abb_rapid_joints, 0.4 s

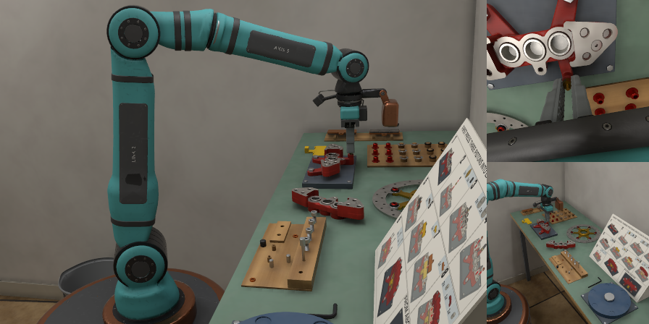R joints -17 3 107 0 70 21, 640 179 65, 0 0 -100, 7 100 0, 11. Camera 550 -1178 505, -15 94 -32, 99 12 -9
MoveAbsJ [-17.2,2.5,107.0,0.0,70.3,20.9], vmax, fine, tool0;
g_MoveTo 11.2;

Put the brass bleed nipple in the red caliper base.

MoveAbsJ [-17.3,2.5,107.2,-0.3,70.0,32.7], vmax, fine, tool0;
g_MoveTo 7.6;
